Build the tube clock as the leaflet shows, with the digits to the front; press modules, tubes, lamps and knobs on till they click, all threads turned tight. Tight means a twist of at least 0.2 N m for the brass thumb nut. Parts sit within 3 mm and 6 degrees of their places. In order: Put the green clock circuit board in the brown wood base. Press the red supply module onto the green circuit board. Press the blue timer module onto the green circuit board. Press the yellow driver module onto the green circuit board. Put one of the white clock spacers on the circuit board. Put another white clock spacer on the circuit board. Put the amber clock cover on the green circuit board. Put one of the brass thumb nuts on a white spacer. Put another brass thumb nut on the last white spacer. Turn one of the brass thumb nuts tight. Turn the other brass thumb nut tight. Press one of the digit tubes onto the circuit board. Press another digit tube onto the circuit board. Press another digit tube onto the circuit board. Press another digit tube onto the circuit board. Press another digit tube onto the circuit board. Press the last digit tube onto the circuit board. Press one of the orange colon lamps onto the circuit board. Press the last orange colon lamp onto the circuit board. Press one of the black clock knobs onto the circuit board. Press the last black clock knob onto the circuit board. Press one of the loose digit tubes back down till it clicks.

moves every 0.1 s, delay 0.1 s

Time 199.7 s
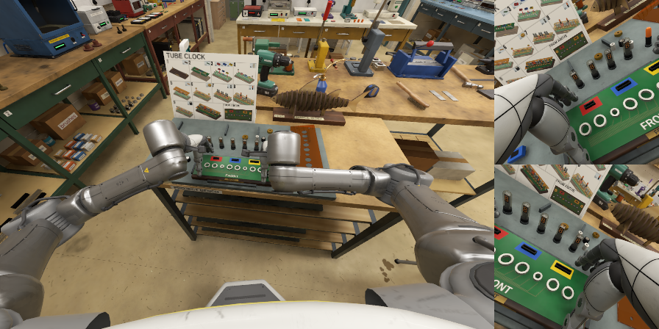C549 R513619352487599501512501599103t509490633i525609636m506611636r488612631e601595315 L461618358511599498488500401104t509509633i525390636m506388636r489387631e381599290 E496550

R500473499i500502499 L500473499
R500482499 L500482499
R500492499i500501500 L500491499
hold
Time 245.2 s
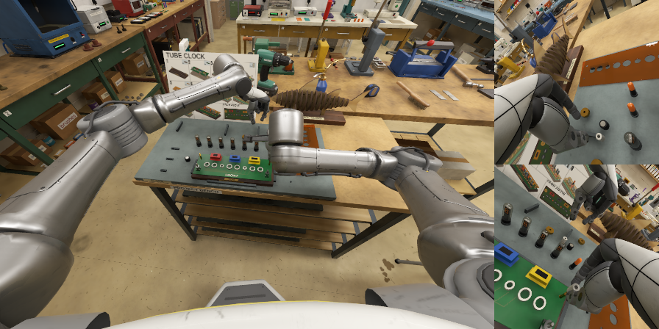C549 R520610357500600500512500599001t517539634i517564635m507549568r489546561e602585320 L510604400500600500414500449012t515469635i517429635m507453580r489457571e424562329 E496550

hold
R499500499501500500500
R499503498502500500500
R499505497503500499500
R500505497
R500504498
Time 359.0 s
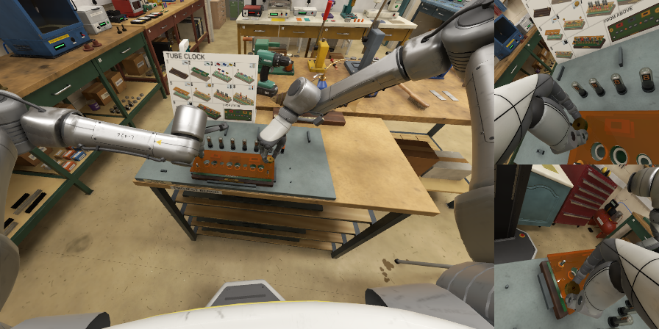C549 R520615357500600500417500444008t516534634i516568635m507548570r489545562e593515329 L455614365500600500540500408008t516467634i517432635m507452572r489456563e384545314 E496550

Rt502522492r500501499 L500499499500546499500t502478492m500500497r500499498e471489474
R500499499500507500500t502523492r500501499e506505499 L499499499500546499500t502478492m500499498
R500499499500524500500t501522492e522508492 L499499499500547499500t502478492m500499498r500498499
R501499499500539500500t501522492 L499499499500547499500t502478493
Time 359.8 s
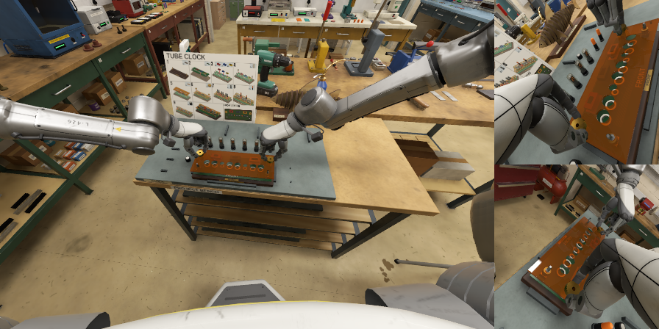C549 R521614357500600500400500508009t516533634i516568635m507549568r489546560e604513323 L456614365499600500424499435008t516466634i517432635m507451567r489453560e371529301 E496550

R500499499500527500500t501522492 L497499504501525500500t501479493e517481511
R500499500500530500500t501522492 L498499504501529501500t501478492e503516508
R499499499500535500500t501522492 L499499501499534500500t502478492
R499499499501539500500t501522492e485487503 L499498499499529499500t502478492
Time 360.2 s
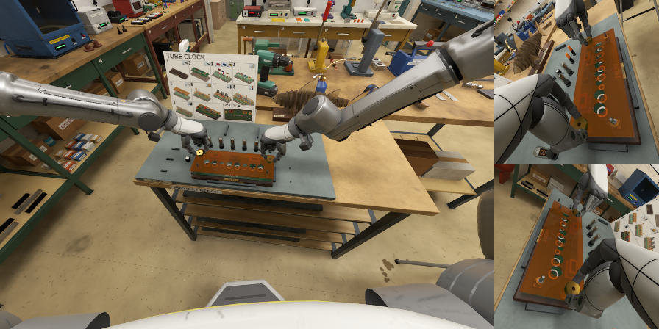C549 R520615358500600499412500548009t516533634i516568635m507549568r489546560e603507321 L455615366499600501405499470008t516466634i517432635m507451567r489453560e376522304 E496550

R499499500501543500500t501524492e486497506 L501499499499510499500t502479493
R500499499501546499500t501524492e491511510 L501499499500494500500t502479493
R499499496500547499500t501525492i503483494e493524514 L501498499500492500500t502478493
R498499495500547499500t502525492i503484494e483522518 Lt502478492
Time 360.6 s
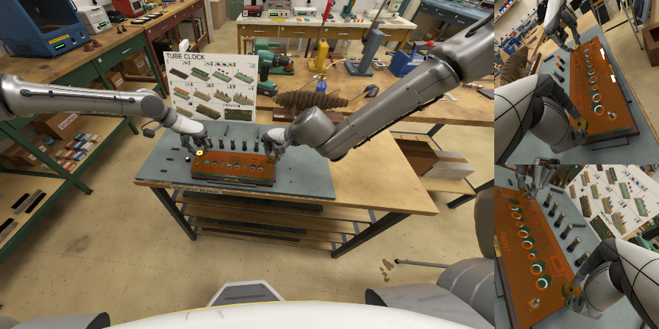C549 R521614358499600500456500590009t515531634i517564634m507549568r489546560e599505323 L455615365500600500402500480009t516467634i517432635m507451567r489453560e375528305 E496550

R496500496500546499500t501525492e466512521 Lt502477492
R496500497500547499500t502526491i503482493e454501520 Lt502477492
R497499498500547499500t501525492e451500518 Lt502477492
R498499498500540499500t502525492 Lt502478492
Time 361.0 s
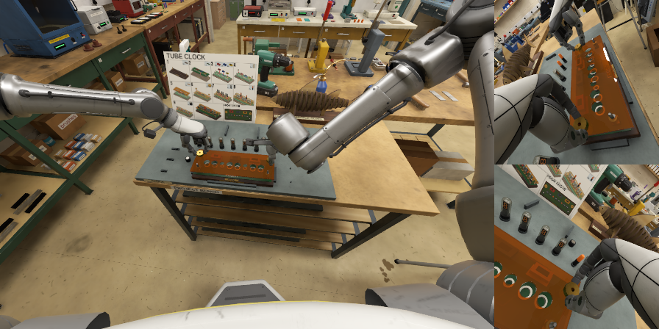C549 R521614357499600499521501598009t515532634i518566635m507549568r489546560e590510329 L455614365500600500402500479009t516467634i517432635m507451567r489453560e375527305 E496550

R496499499501523499500t502524492i502481493 L501499499t502477492
Rt502524492 Lt502477492
Rt502524492 Lt502477492
Rt502524491 Lt502477492
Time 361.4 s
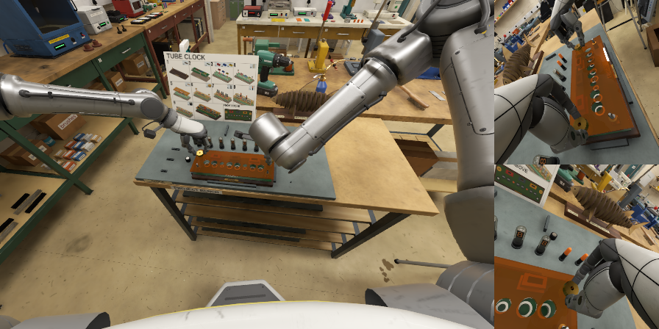C549 R521615357500600500547500588009t516533634i517567635m507549568r489546560e580511333 L455615365500600500402500479009t516467634i517432635m507451567r489453560e375527305 E496550

R501499499t502524491i503480492 Lt502477492
Rt502524491 Lt502477492
Rt502524491 Lt502477492
Rt502524492 Lt502477492
Rt501517495i502486495 Lt501484495i502515495
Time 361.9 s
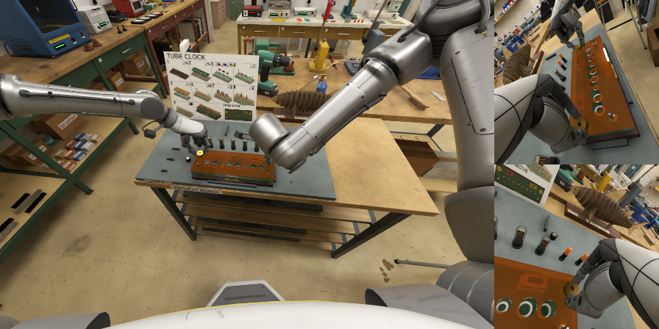C549 R521615357500600500547500588009t516532634i517567635m507549568r489546560e580511333 L455615365500600500402500479009t516467634i516432635m507451567r489453560e375527304 E496550

Rt500505499i500496499 Lt500495499i500504499
Rt500499500i500501500 Lt500501500i500499500
hold
Li501500500
Rt500500499i500501500 Lt500501500i500499500
Rt500497500i500503500 Lt499503500i500497500
Rt499494500i500507500m500500502r500499504 Lt499507500i500493500m500501504r500502504
Rm500498507r500499506 Li500495500m500502507r500501505
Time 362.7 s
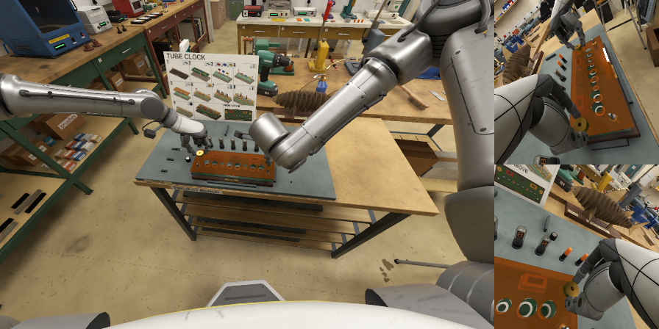C549 R521615357500600500547500588015t515529634i517571635m507549568r489546560e580511332 L455615365500600500402500479015t515471634i517428635m507452567r489453560e375527304 E496550

Rm500498508r500499506 Lt500503500m500502508r500501506
R500497499t500499500m500499508r500499506 L501497499m499500507r500501506
R500488500m500500505r500499505 L500491499m499499505
R503477501500498500500m500501503 L500485500500498500500m500500502r500501504
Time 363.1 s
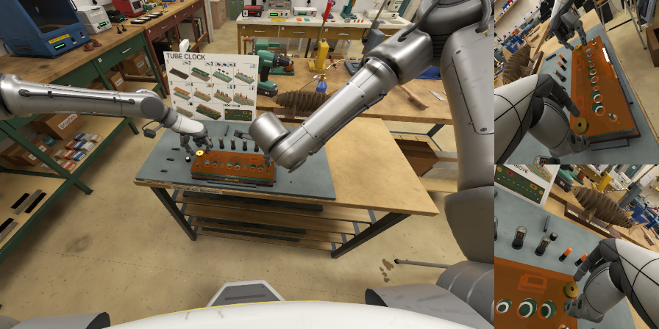C549 R521614357500600500547500588020t514524634i517576635m507546577r489544569e580511332 L455614365500600500402500479021t514476634i517424635m507453577r489455568e375527304 E496550

R516470502500493500500r500499502 L499486504500492500500m500500502r500501502
R532468504500487500500m500500501e546478473 L498490508500486500500
R543472506500484500500 L498494511500483500500
R546477507500482501500 L498495512500482500500e507484502
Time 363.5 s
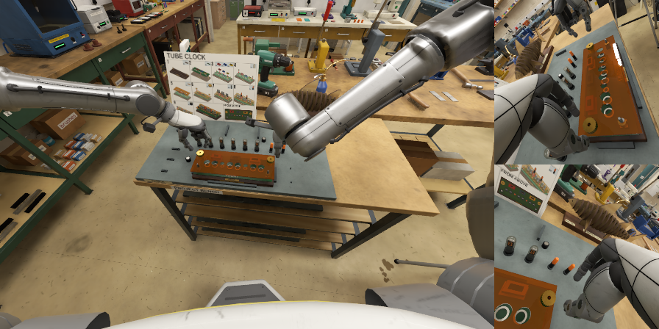C549 R530602359500600500536500593021t514524634i517576635m507547580r489543571e591503326 L454610368500600500406500466021t514475634i517424635m507453579r489456571e375523303 E496550

R546481507500481501500 L497497513500480501500e509483503
R546485506500482500500 L496497513501480501500
R544488506500482500500e553513457 L496498512501481500500
R541490506500483500500e546515459 L496498512501481500500
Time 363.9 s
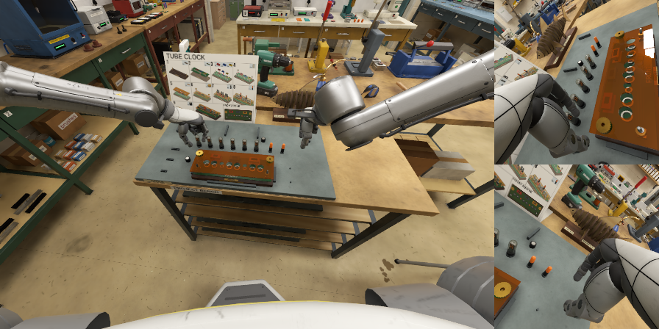C549 R548595362500600500511500599021t514524634i517576635m507547580r489543571e616501308 L452608374500600500419499442021t514475634i517424635m507453580r489456571e377517303 E496550

R533496505500487500500 L496499512500480500500
R521501503500492500500 L496499513501480500500
R510502502500496500500 L495499513501480500500
L495500513501480499500
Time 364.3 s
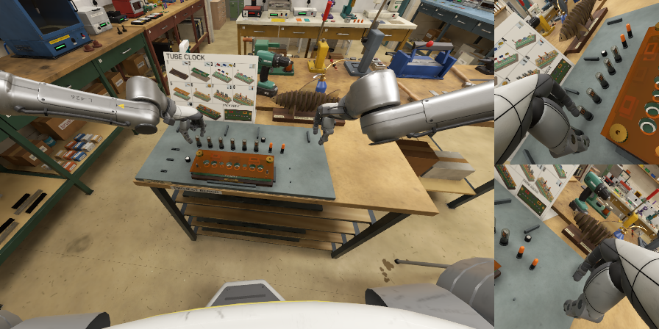C549 R560594364500600500494500600021t514524634i517576635m507547580r489543571e630506295 L451608380499600500438499421021t514475634i517424635m507453580r489456571e376521304 E496550

L495499513501480499500
R499499498 L495500513500480500500
L496500512500481500500
L496501512500481500500
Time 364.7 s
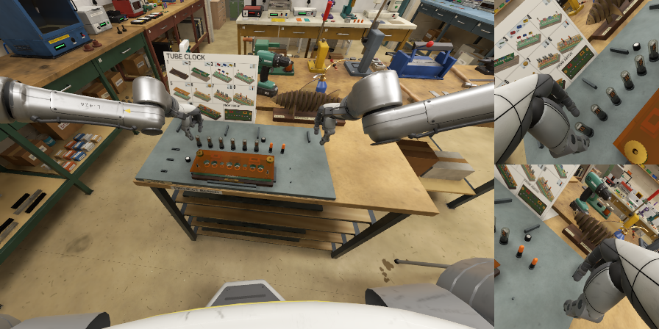C549 R560594364500600500493500600021t514524634i517576635m507547580r489543571e631506294 L449608385500600499463499407021t514475634i517424635m507453580r489456571e376527305 E496550

L496502512501481500500e511507511
L496504511501483501500
L497507507501489501500
L499509503500494500500
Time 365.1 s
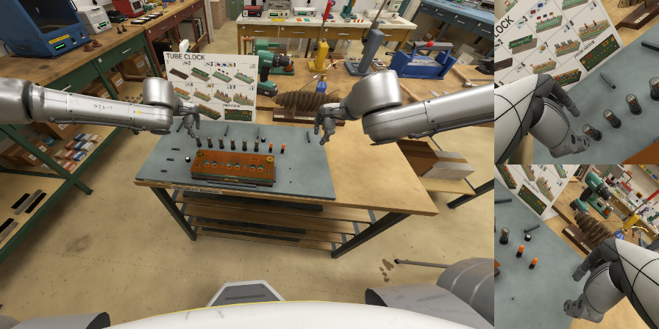C549 R560594364500600500493500600021t514524634i517576635m507547580r489543571e631506294 L448610390500600500487500401021t514475634i517424635m507453580r489456571e379530309 E496550

L499506500500497500500
hold
hold
hold
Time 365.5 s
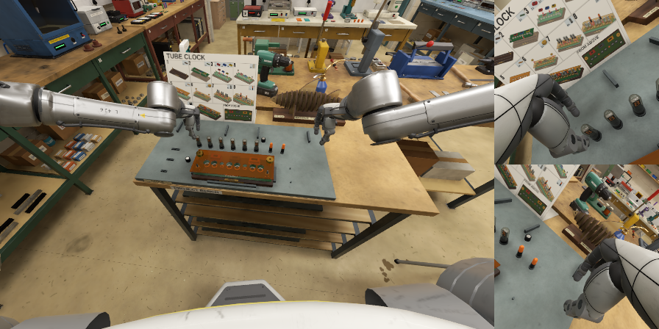C549 R560594364500600500493500600021t514524634i517576635m507547580r489543571e631506294 L447612391500600500491500400021t514475634i517424635m507453580r489456571e380532310 E496550

L499499499
hold
R499498498
L500498498
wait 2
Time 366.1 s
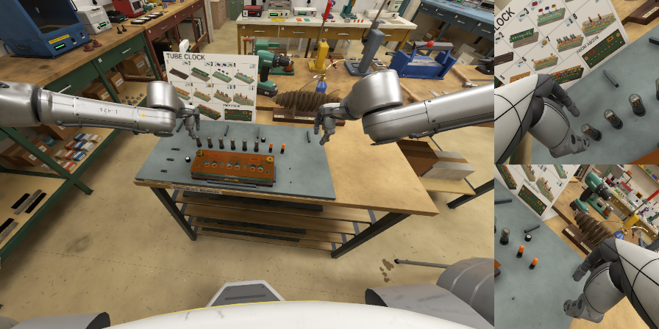C549 R560594364500600500493500600021t514524634i517576635m507547580r489543571e631506294 L447612391500600500491500400021t514475634i517424635m507453580r489456571e380532310 E496550

Ri499501500 L499500499
Rt500503500i499498500 L499503499500502500500
Rt501504500i500497500 L499506499500503500500
Rt501504500i500496500 L500509499
